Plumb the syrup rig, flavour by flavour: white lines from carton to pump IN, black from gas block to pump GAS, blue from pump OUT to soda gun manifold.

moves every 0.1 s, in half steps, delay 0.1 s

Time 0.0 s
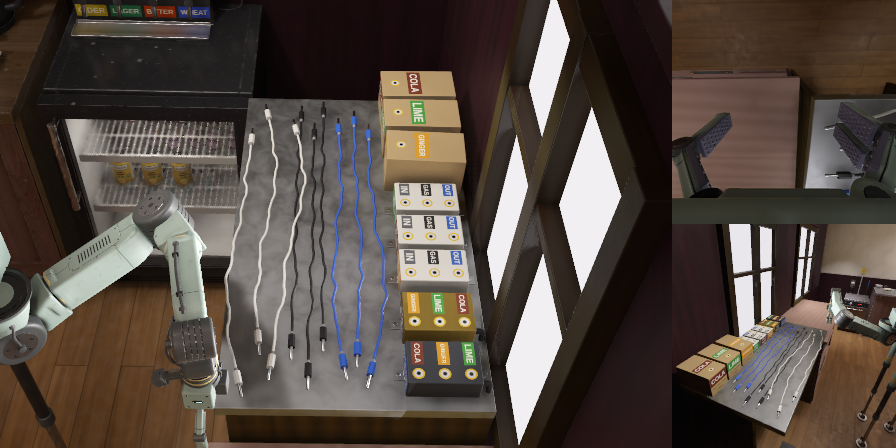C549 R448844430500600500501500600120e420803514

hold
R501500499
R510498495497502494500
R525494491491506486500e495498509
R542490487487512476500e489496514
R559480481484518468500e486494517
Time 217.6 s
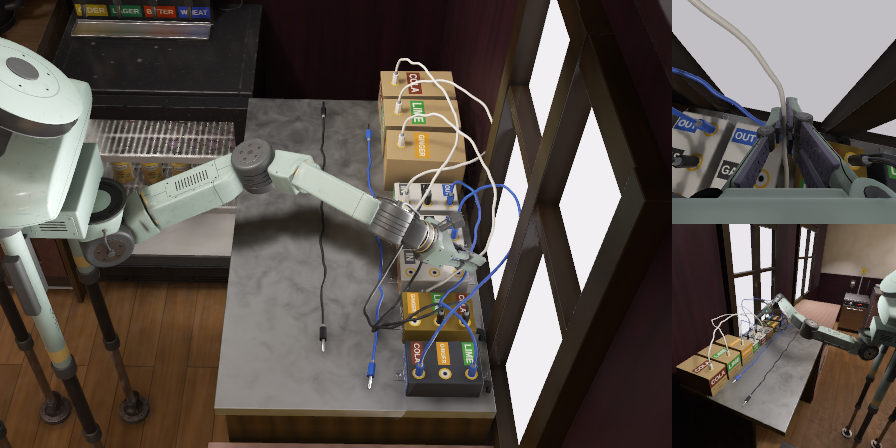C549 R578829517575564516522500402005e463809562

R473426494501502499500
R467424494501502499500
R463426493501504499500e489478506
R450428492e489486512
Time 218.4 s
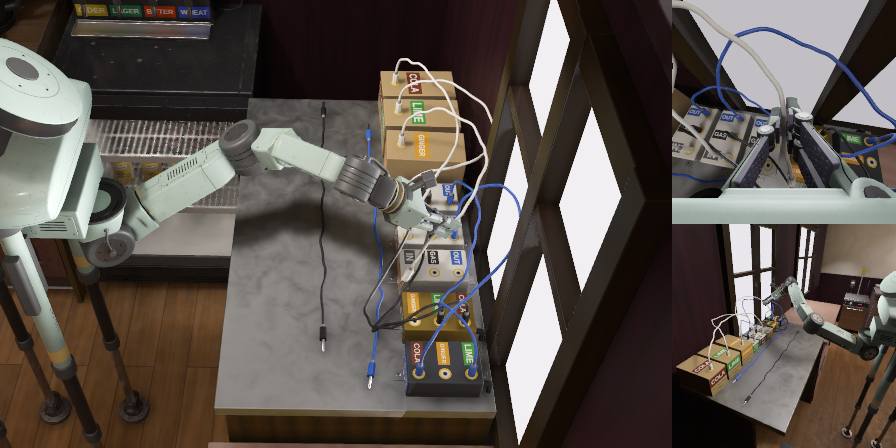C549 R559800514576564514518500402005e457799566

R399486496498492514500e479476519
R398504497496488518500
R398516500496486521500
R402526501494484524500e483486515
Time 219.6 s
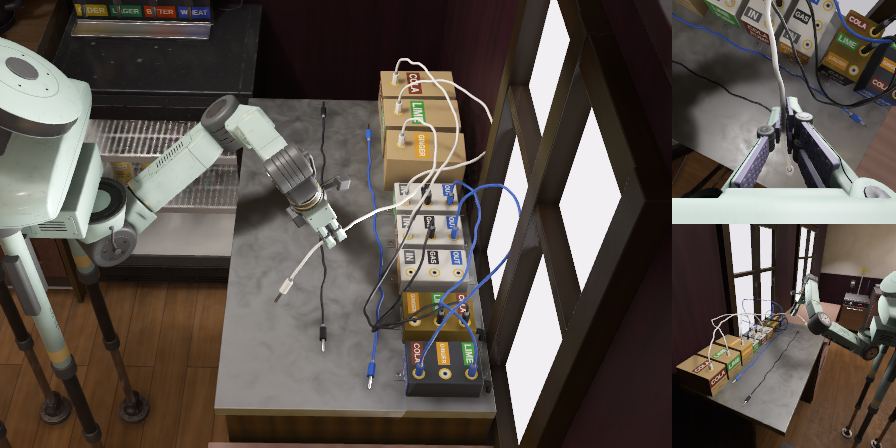C549 R503811514532593517549500413005e448793577

R462530503488482522500e496510516
R473520502491486516500e490498513
R484512502495490509500e489494509
R492506500e493496504
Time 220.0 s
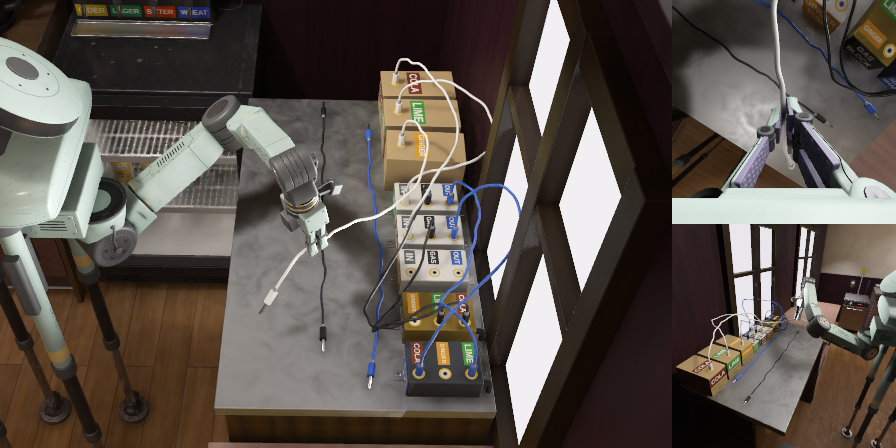C549 R495818515515598512561500421005e447795580

R497502500499500501500
hold
hold
hold
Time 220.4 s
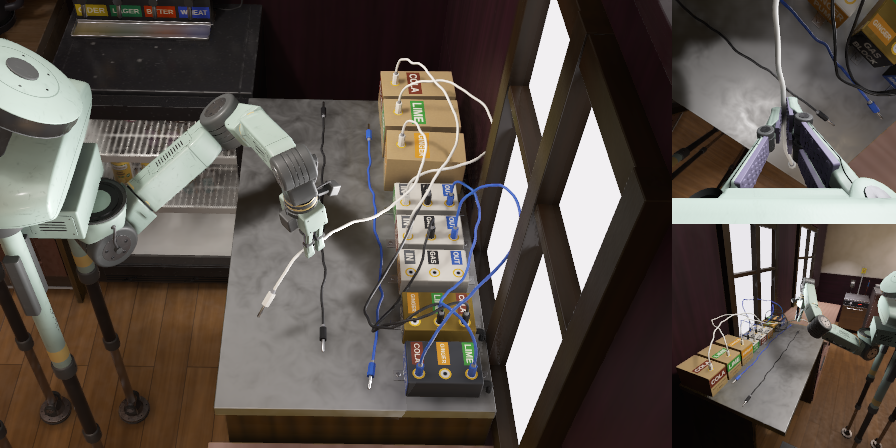C549 R494819515513599511562500422005e446795581

hold
hold
hold
hold
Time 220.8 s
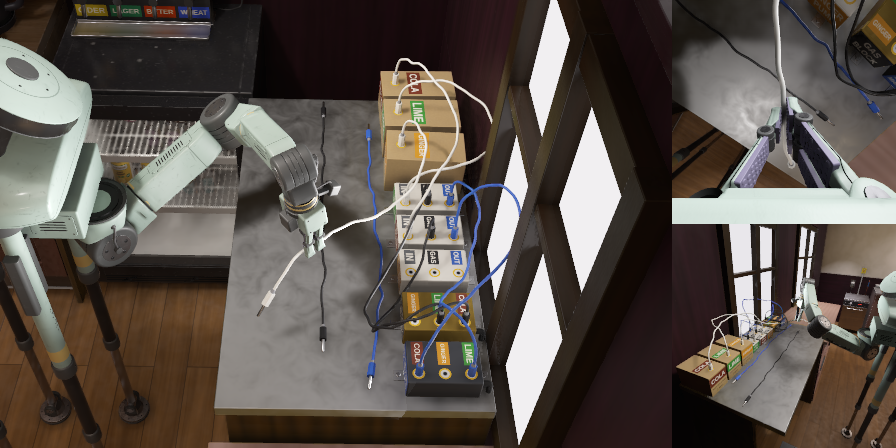C549 R494819515513599511562500422005e446795581

hold
hold
hold
hold
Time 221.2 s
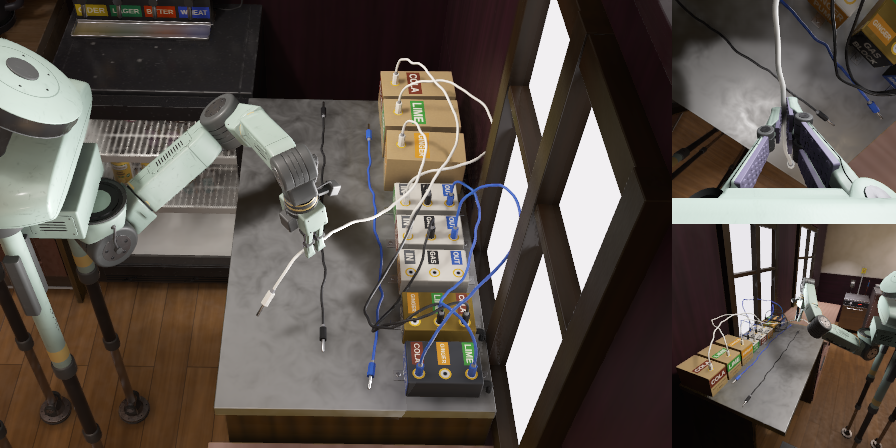C549 R494819515513599511562500422005e446795581

hold
R501508501499498501500
R504520504497494503500
R509538508496490504500
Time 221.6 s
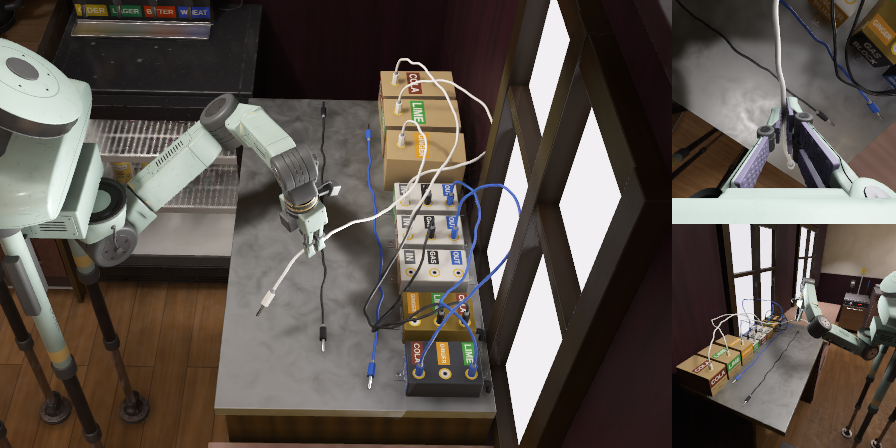C549 R494819515513599511563500422005e446795581

R512552511493488507500e495512517
R513560512493486507500e488508522
R512560514493486507500e492514520
R512560514493490504500e499530521
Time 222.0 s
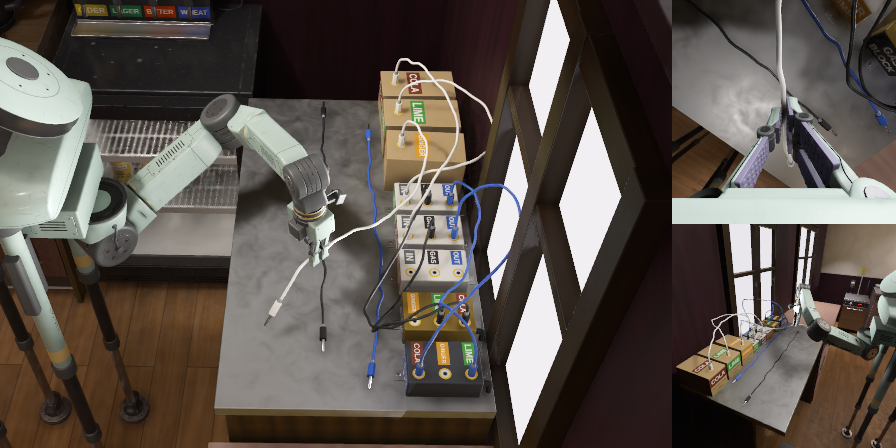C549 R496830517507599508569500428005e446798584

R510558512494494503500
R507556513497496503500
R506554511497496503500
R506552511
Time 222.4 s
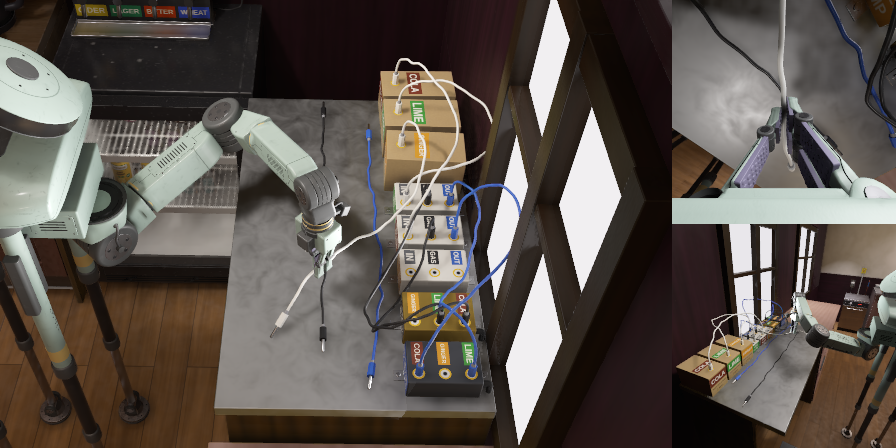C549 R499843520504600504573500432005e446805588

R507550510499498501500
R504536507499498501500
R502522504499498501521
R500510503
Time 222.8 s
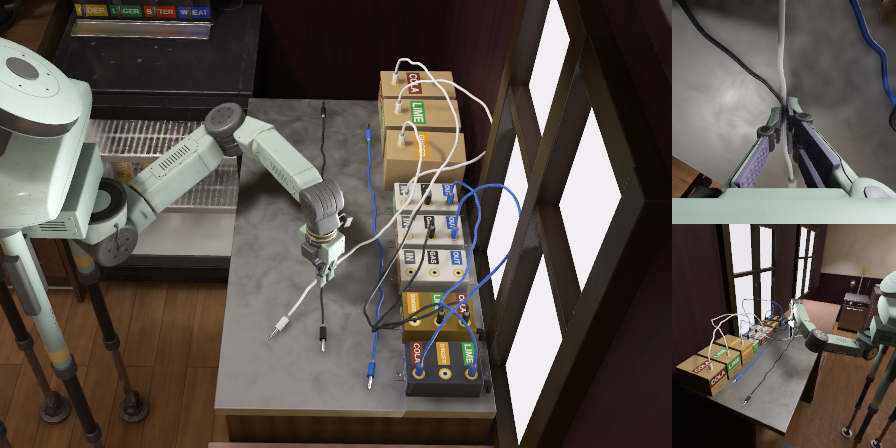C549 R500853522502600503575500433005e446810591

hold
hold
hold
hold
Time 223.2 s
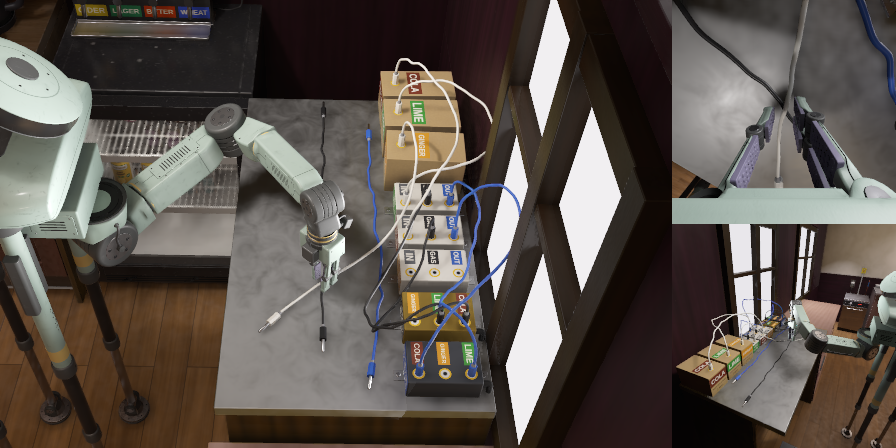C549 R500854522502600503575500434026e445811591

hold
hold
R501498499
R497490494497500500500
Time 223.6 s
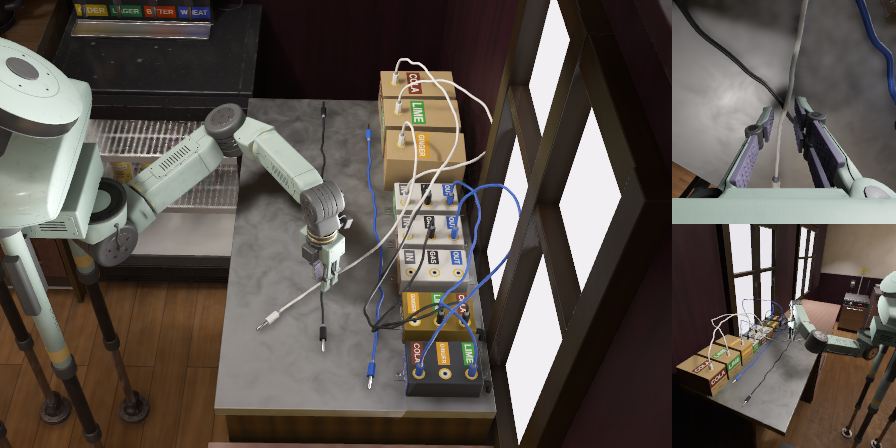C549 R500854522502600503575500434026e445811591

R490480488493500504500
R480468478489498509500
R471462467483498512500
R462468456476498513500
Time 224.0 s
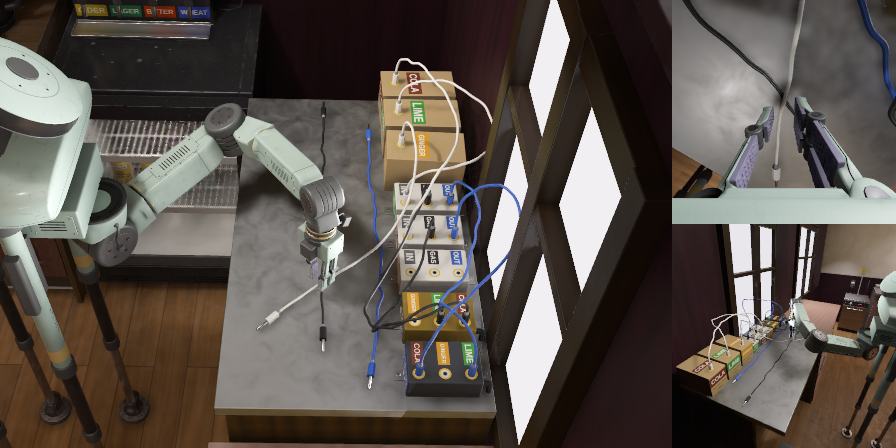C549 R498850519499600498575500434026e446810591

R457478449469496515500
R456484445466494515500
R455486446466494515500
R456486448469494515500e500546514
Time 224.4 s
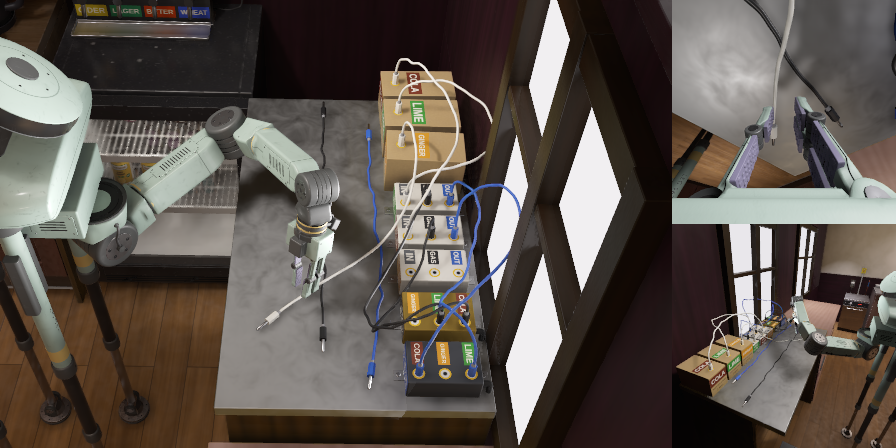C549 R489845509489597477577494437026e446814592

R459486450471494514500
R468490461476496511500
R481494477485498508500
R491498489
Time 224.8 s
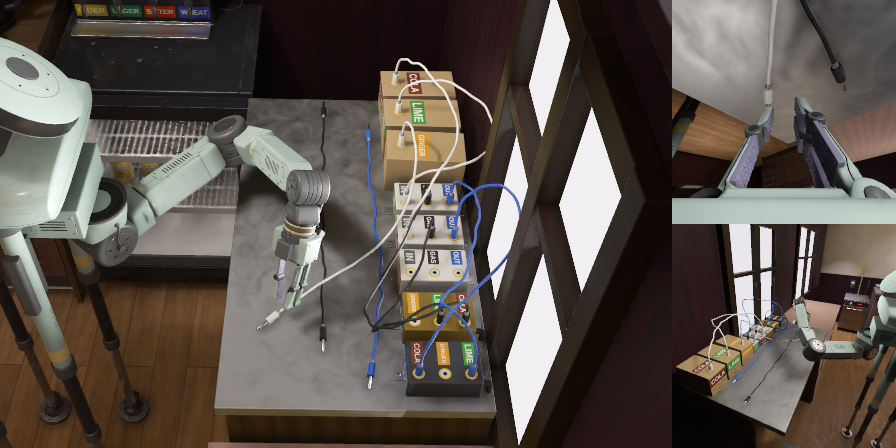C549 R480842498482589457581489442026e446822595

hold
hold
R500500500
R499502501
R496512504500504497500
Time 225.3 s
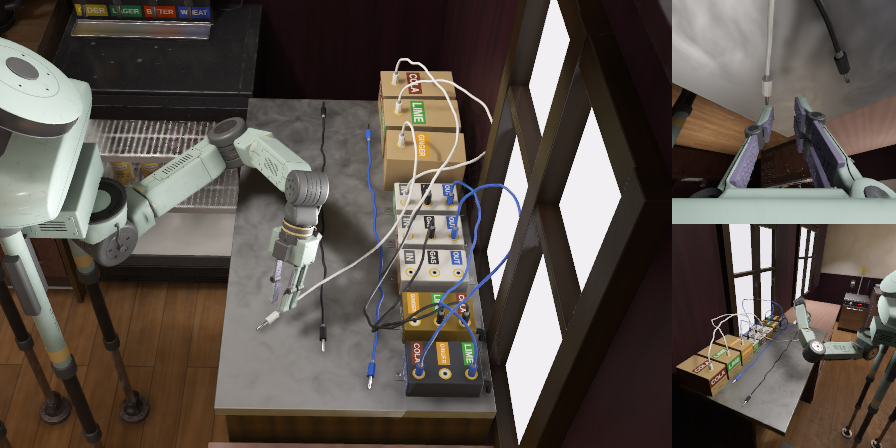C549 R479841497480587455581488442026e446823595

R492526509501508493500
R486542512504512490500
R483552515505516489500
R488548510505512491500
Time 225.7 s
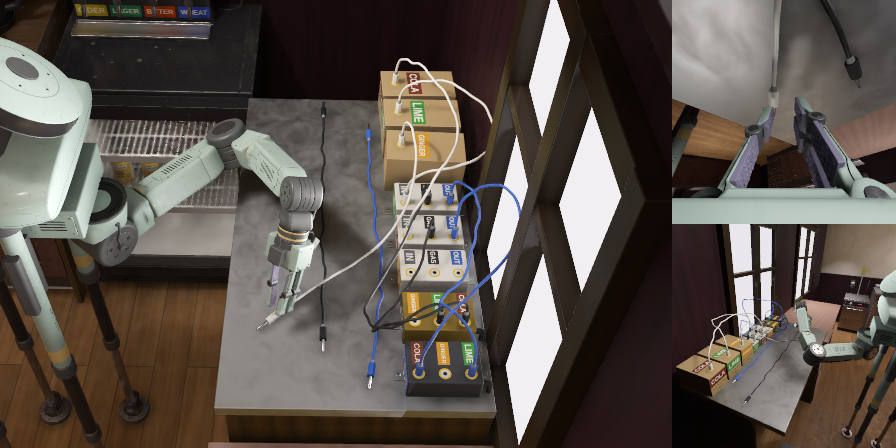C549 R477848499482589458576485437026e444826597

R495538506504506496500
R497524503
R499514501
R500506500
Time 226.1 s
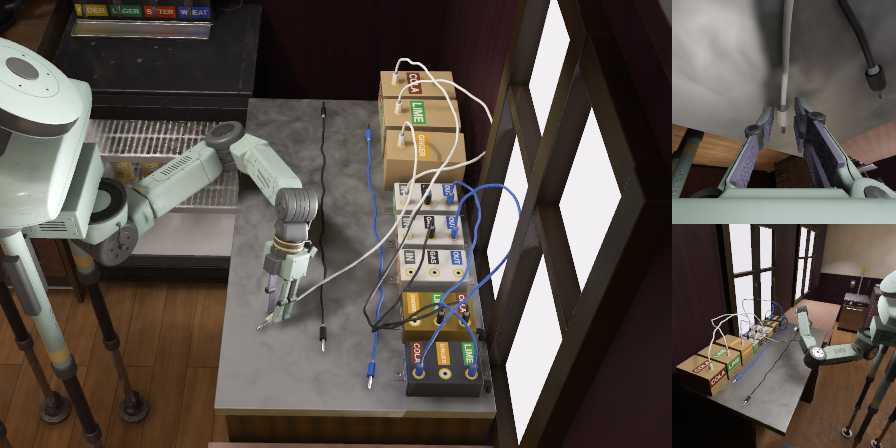C549 R475856500483590460573484433026e443830599

hold
R500502500500500500474
hold
hold
hold
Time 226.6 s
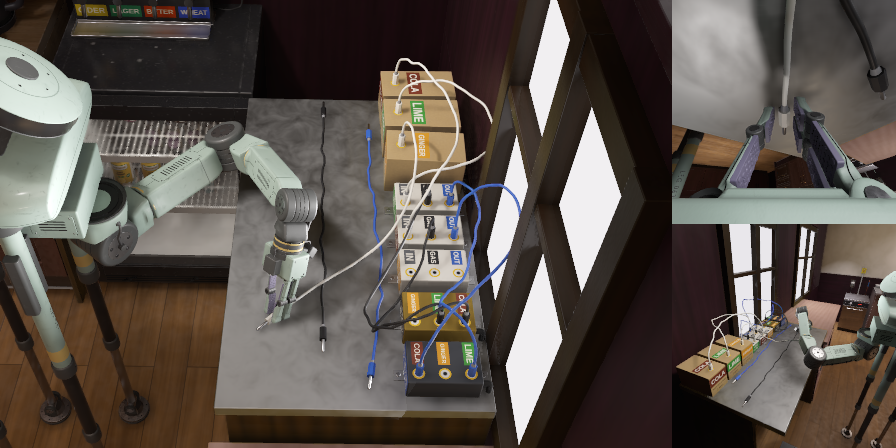C549 R475856500483590460573484433021e443830599

hold
hold
hold
hold
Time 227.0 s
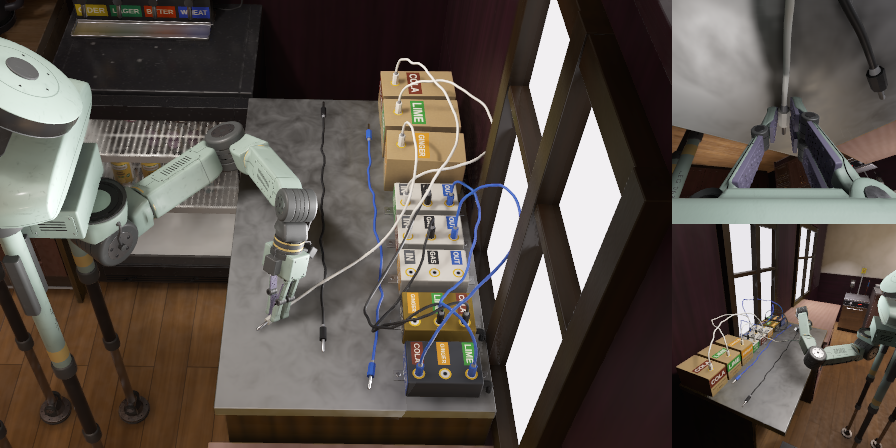C549 R475856500483590460573484433015e443830599

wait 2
R500494500500502500500
R501486499499502499500
R505468494497504492500
R508454491495506485500
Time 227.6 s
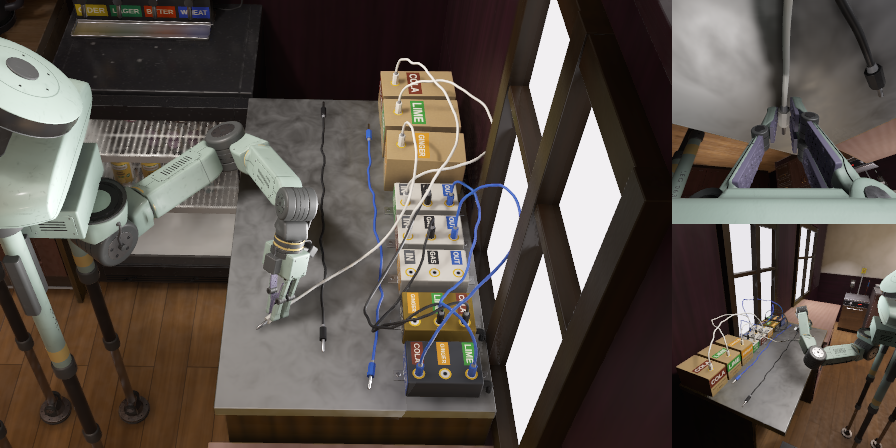C549 R475855500483590460572483433015e443829599

R514440488494510478500e507480490
R518430484492512473500
R521430481491512472500
R525426479491514469500
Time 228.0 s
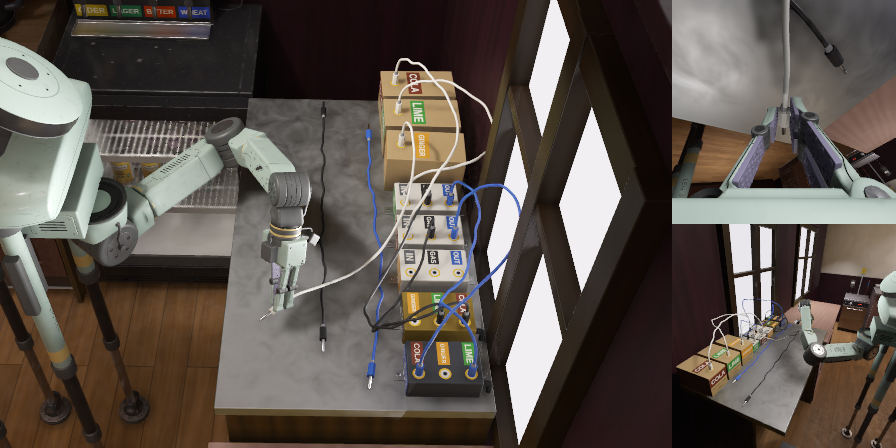C549 R478842498494590457563470429015e444825597

R526426475492512468500
R527424471492512468500
R527420468492510468500
R529418467493510466500e513468474
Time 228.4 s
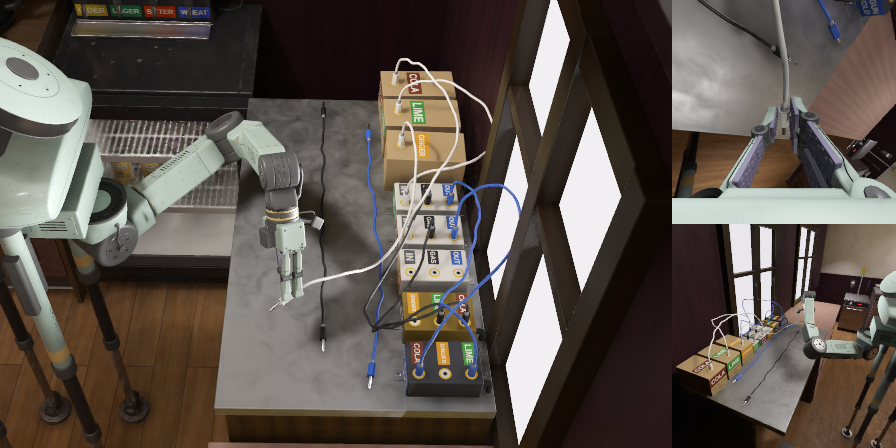C549 R484826492511587451547452426015e445818594

R530418465493508466500
R531416464495508465500
R534410464498506465500
R536410462496504466500
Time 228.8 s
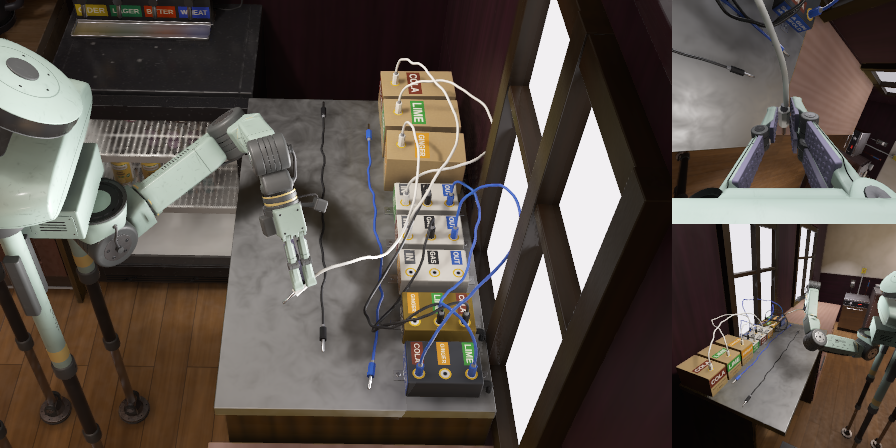C549 R491807485528580446528440425015e448809588

R541410462496504466500
R546414466499504466500
R551414469500502467500e509462459
R559416473500502467500e518478451
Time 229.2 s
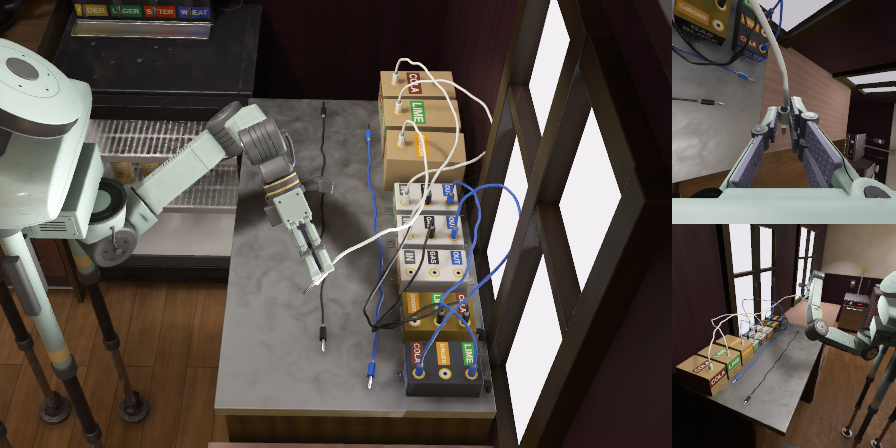C549 R499788477545570444509434425015e449799580

R566426483502500469500e524492451
R575438494505498472500e516490460
R579458509506498473500
R584476522506498473500
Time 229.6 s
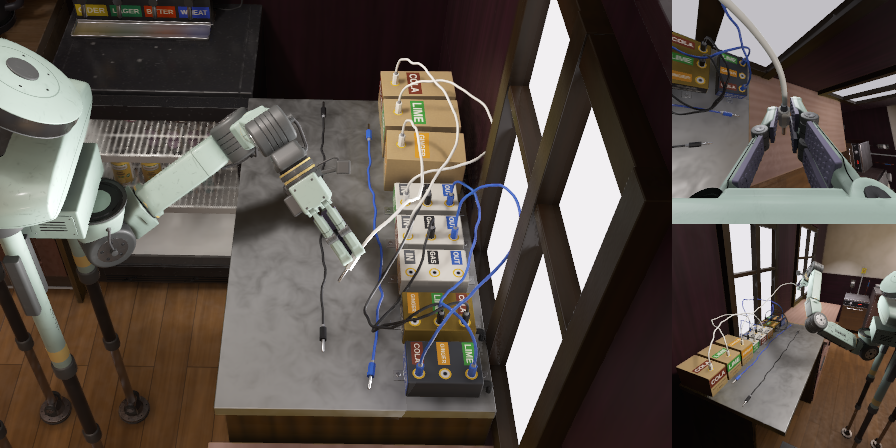C549 R514771473559560446494436424015e453795569

R592498537508498474500
R589514548509496476500
R582528556511496477500
R572538560512496478500
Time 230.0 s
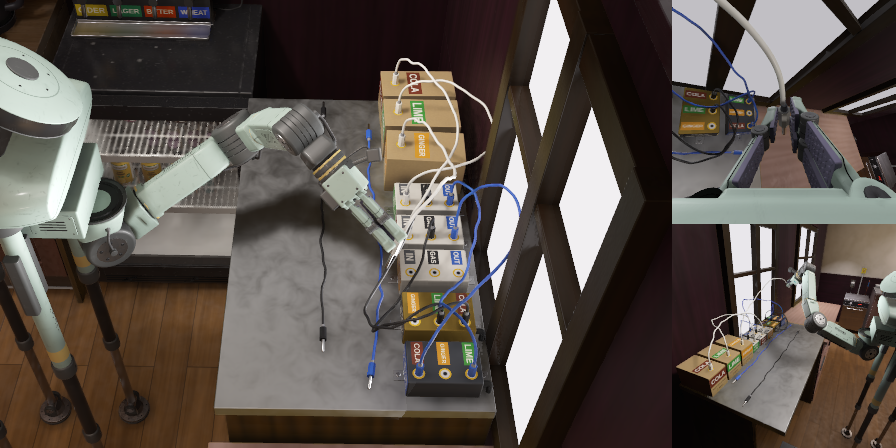C549 R532769479570551450484443420015e454796570

R563548565516496480500
R554554568518496481500
R539558567516496483500
R527566570519496482500
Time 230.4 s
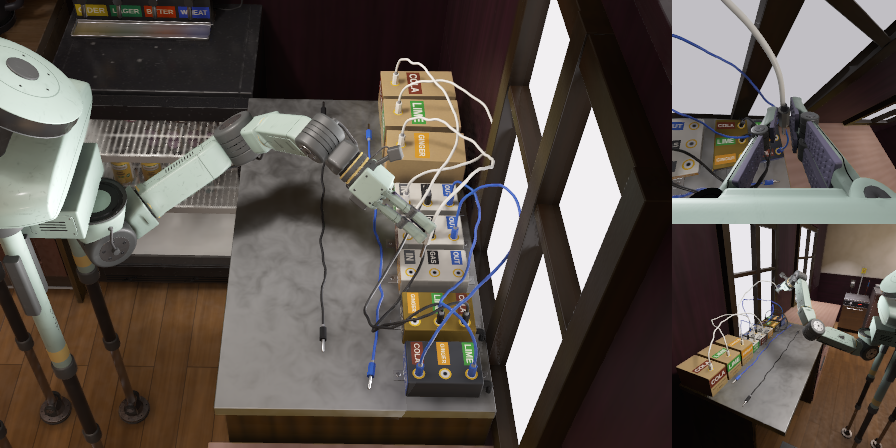C549 R547780495579544458478457412015e452807580

R509570569522496485500e478548556
R495572567524498487500e471544557
R481574561525498488500
R469576559527498489500
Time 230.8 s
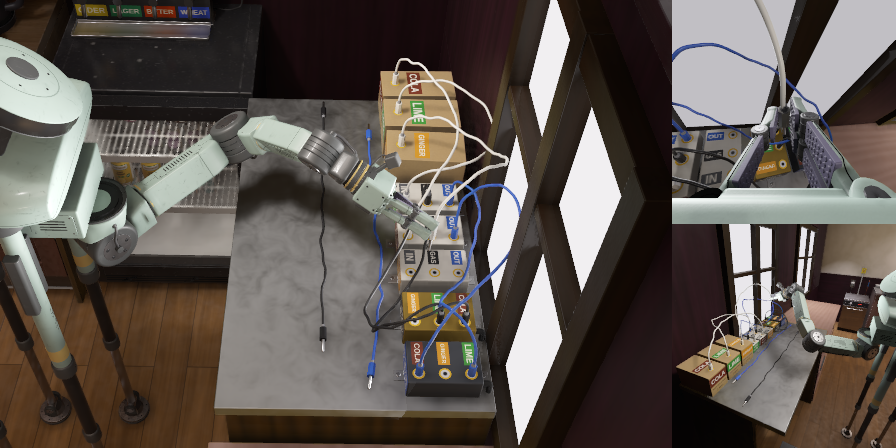C549 R549794508585541466476472407015e448814590

R466578551525498491500
R470582543522498494500
R481584532517498497500
R494582521513498498500
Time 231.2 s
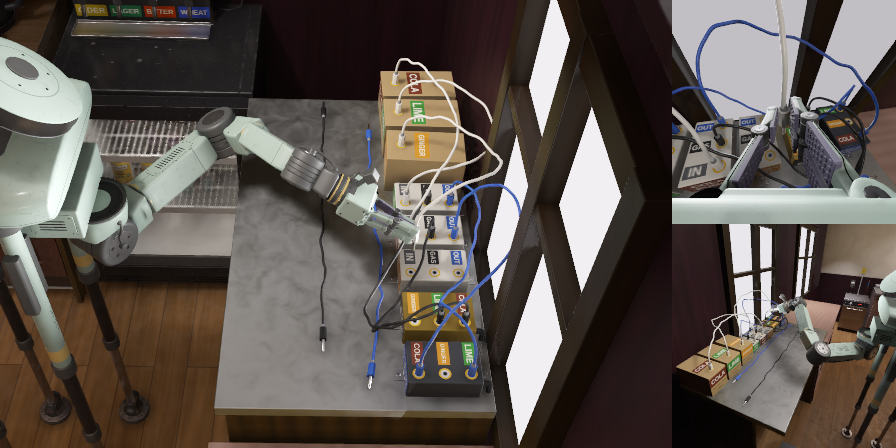C549 R542811519588539475476492403015e438822602

R507578510508500500500
R516566501
R516548498
R510530498
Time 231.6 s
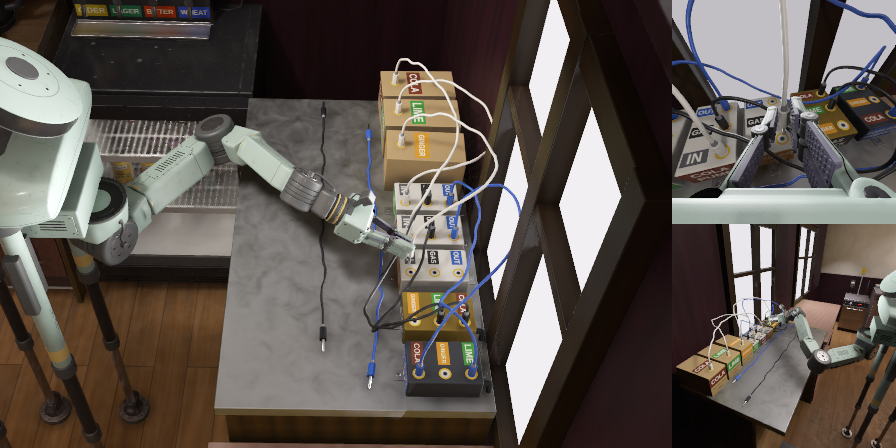C549 R543827522589540478476499403015e436831604

R506512500
hold
hold
hold
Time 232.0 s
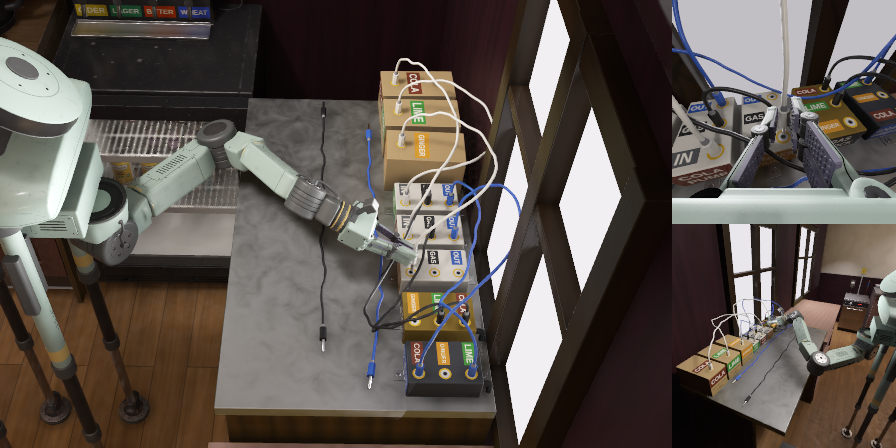C549 R544831522589540478476499403015e437833604

R497504500501498499500
R497510500
R499516501
R499520501
R500526500501500501500e497506503
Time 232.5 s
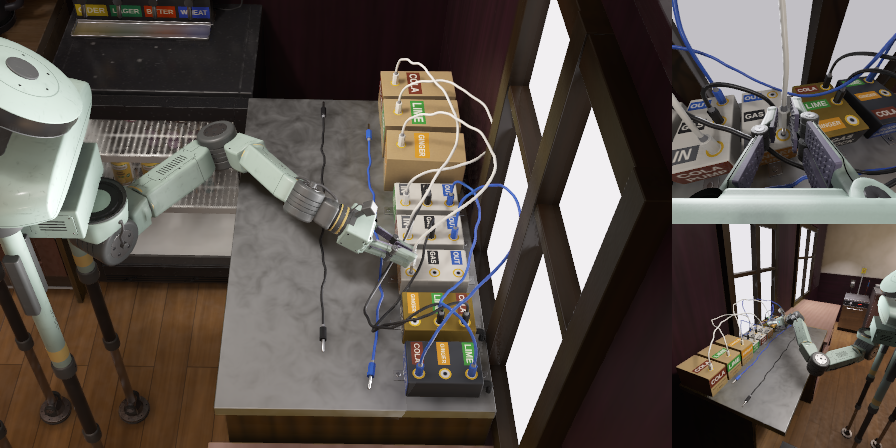C549 R544833522589540479477499403015e437834604

R501532499
R503538500502500504500
R503544500502500507500
R503546500502500510500
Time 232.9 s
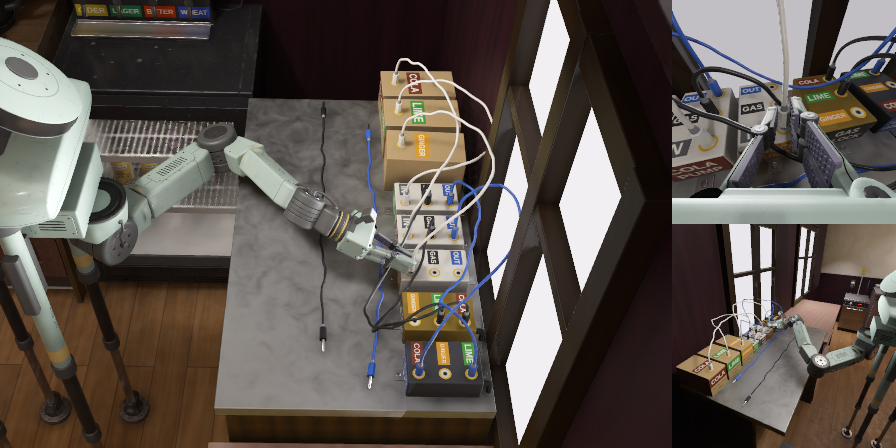C549 R544838522589540479477500403015e436837604

R503540500
R503532500
R503526500502500507500
R500518500502500504500
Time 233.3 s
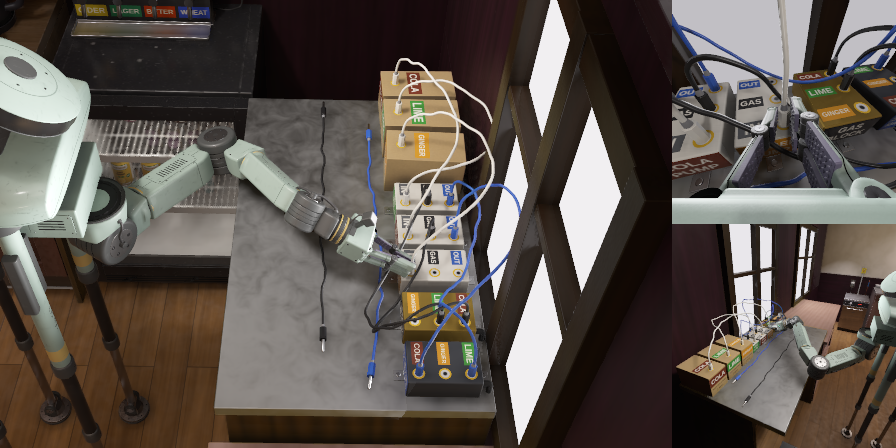C549 R544841522589540479477500403015e436839604

R500508500
R500506500503500503500
R500506500501500501500
hold
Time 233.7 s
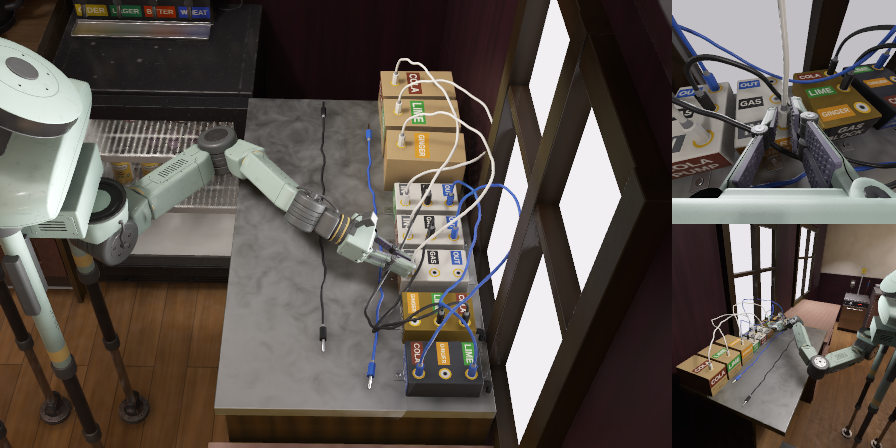C549 R544841522589541479477500403015e436839604

hold
R500504500501500501510
R499502501500500500509
R493498502
R486490500
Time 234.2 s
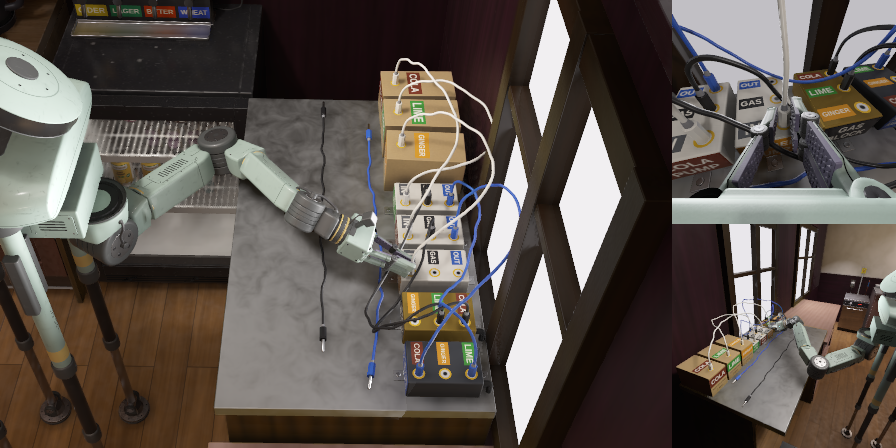C549 R544841522589540479477500403018e436839605

R475476506e485474513
R463464510500500503500
R454458514497502509500
R451462517495506514500
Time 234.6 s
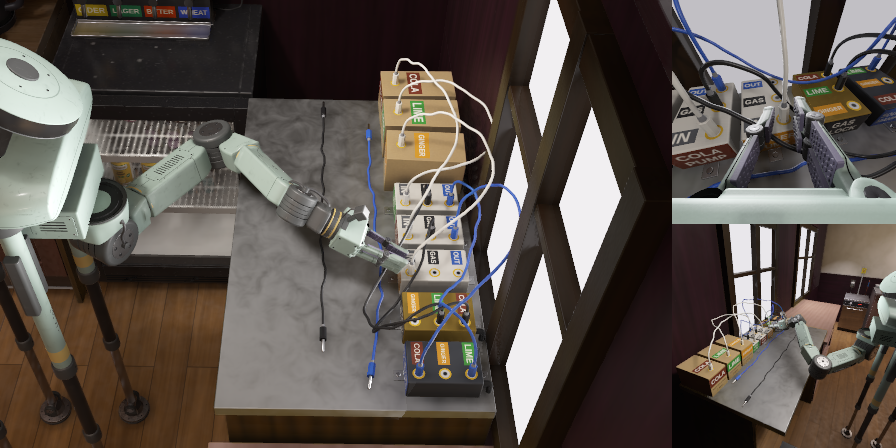C549 R539836523589541479477500403024e433835607

R455470521491510521500
R458480521490510529500
R458488521488510533500
R457492520487510534500
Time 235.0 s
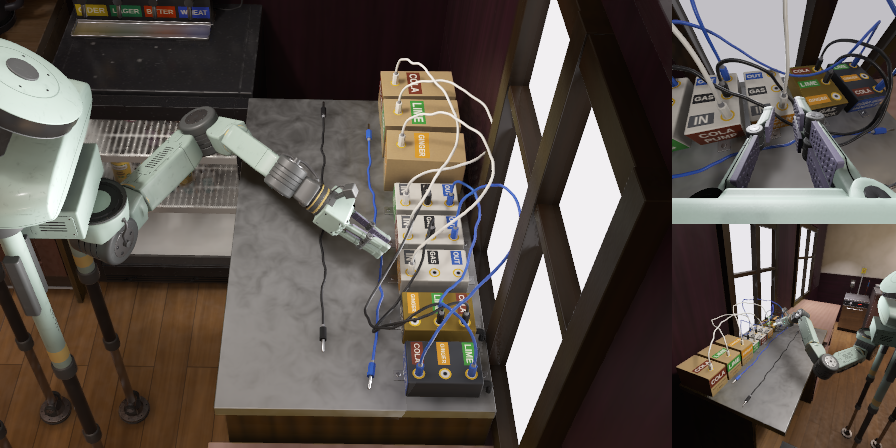C549 R529830528580552471472490404024e426829611

R454492517488506536500
R452494513491502536503
R451496506491498536500
R450500500493494537500
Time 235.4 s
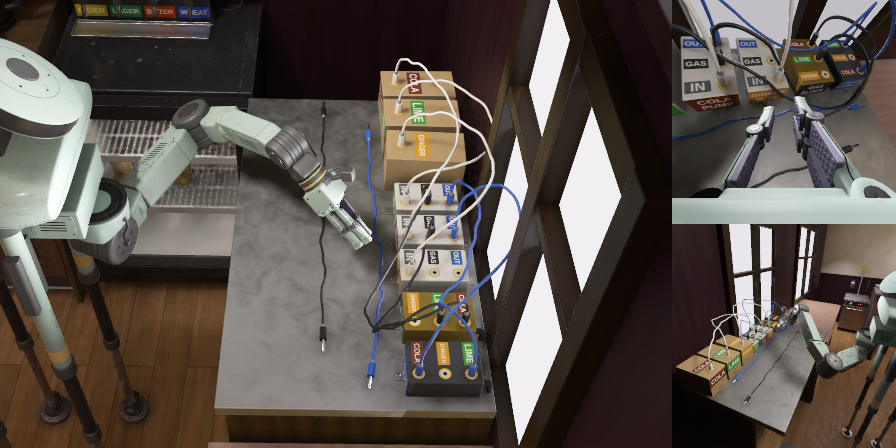C549 R518828531563568463473475407025e423825612

R453502491494490536500
R458504483495486534500
R463506476495484534500
R467510471495482531500
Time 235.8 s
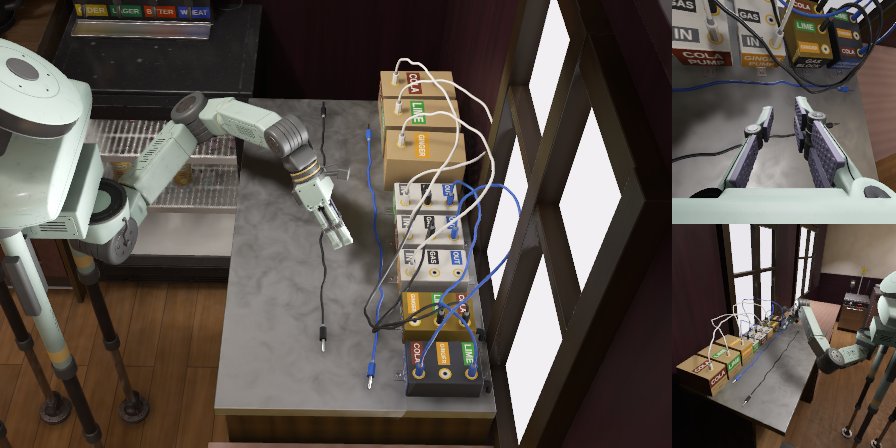C549 R508828529546580463487464407027e423819611

R472512468497478530500
R478510468497478530500
R482510464495476528500
R485514464495474526500
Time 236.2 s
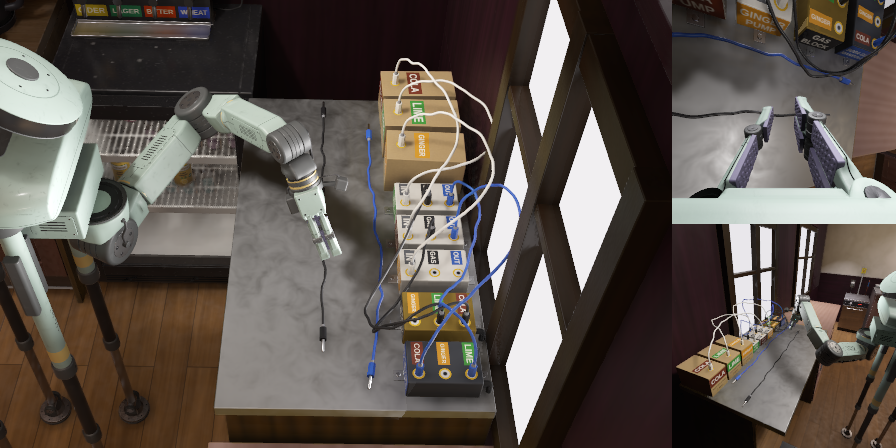C549 R501830522531589466513461409027e429810605

R488512466495474523500
R491512466494472524500
R491512466494470524500
R492512468494472521500
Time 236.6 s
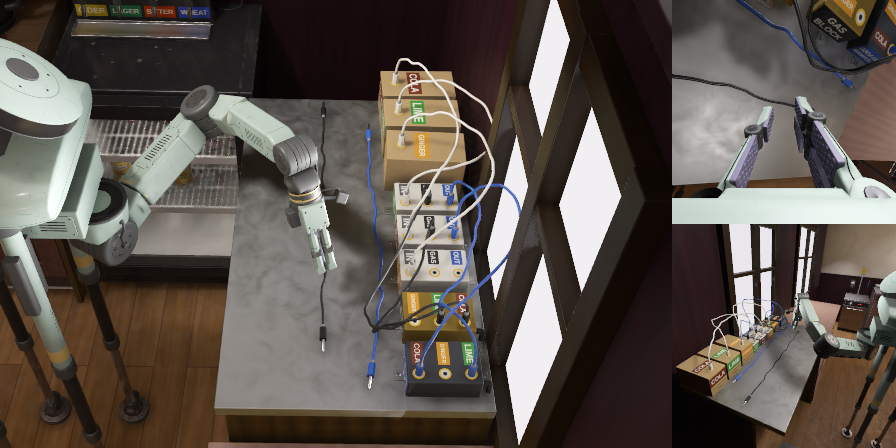C549 R499833515522592468536462415027e432806601

R495512468492470520500
R496512469492470520500
R498512470493468519500
R498512470492468517500
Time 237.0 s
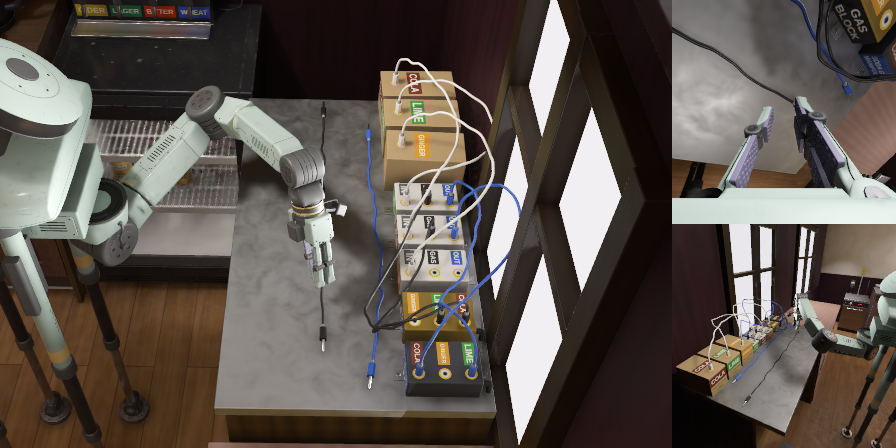C549 R498836508514593467560465428027e436803597

R499510472489468517500e512500490
R501510473489468517500e513504493
R501512473491466516500
R501512473489466514500
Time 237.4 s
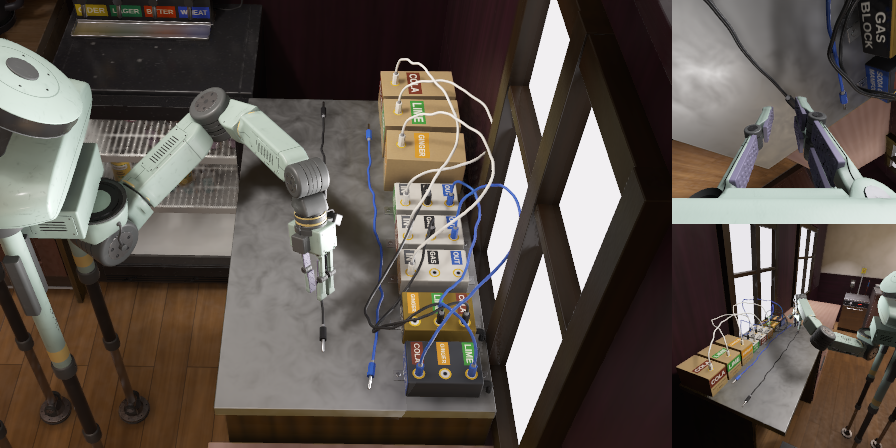C549 R498838502510593464580471447027e438802594

R501512476488468513500
R504512476488468513500e508516500
R505512477488466513500e514532502
R505514480486468512500e507522504
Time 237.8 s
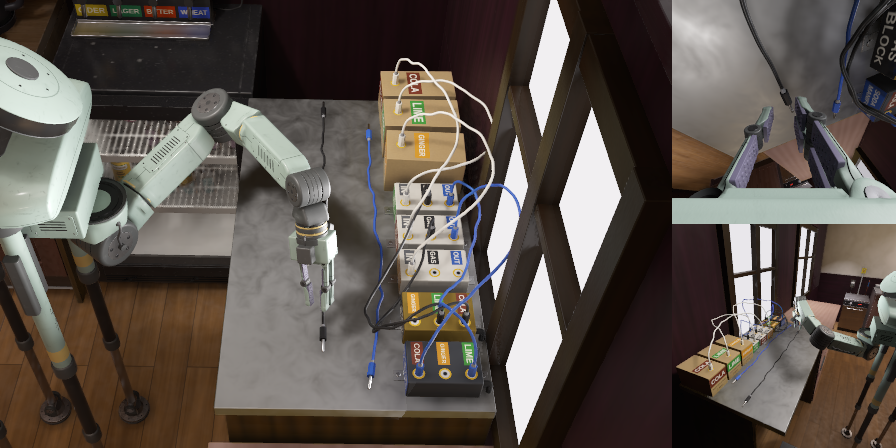C549 R498841496510590459593477472027e440803593

R505512483488470510500e500510506
R505510486490474507500
R504510490493482504500
R504506496494488503500
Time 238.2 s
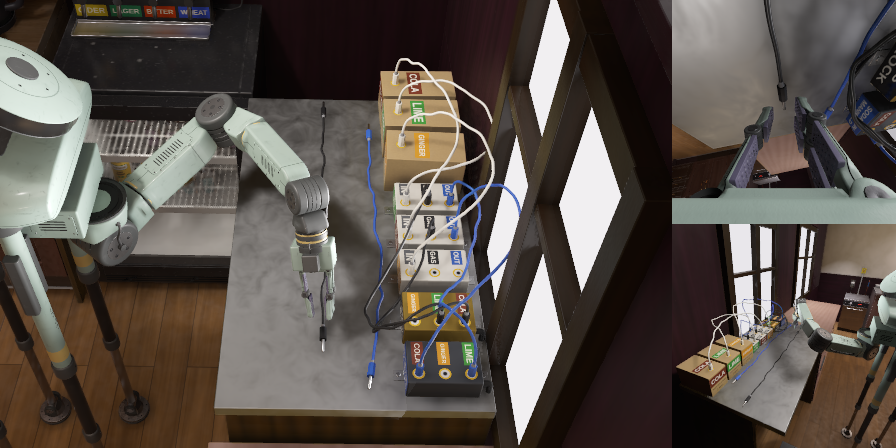C549 R499843492513587453598483496027e441806594

hold
hold
hold
R501510499
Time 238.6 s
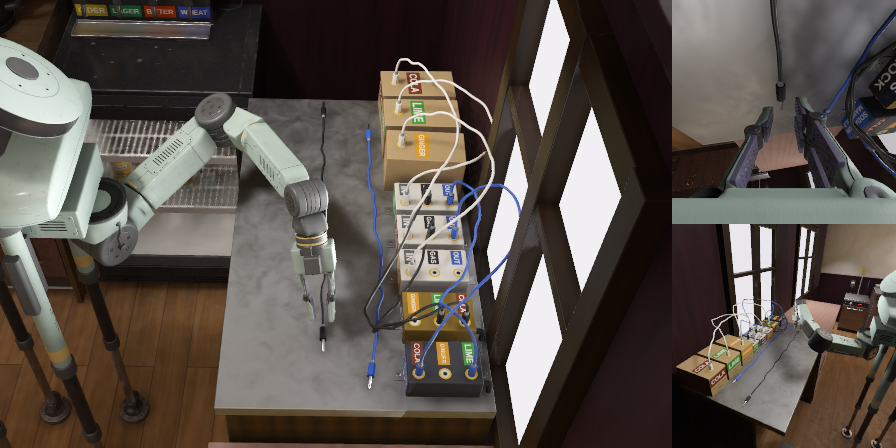C549 R500844492514586452599484501027e440806595

R501520499
R501532499
R501542499
R501540499
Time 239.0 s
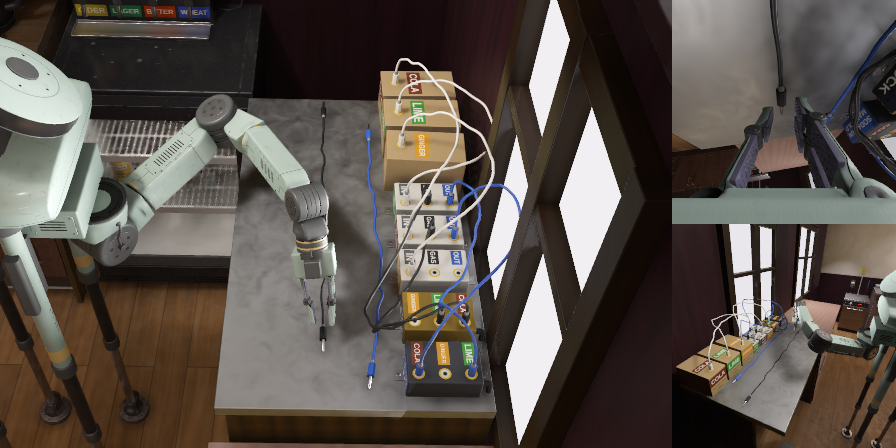C549 R500848491514587452599484501027e441808595

R500534500499500501500
R500520500
R500510500
hold
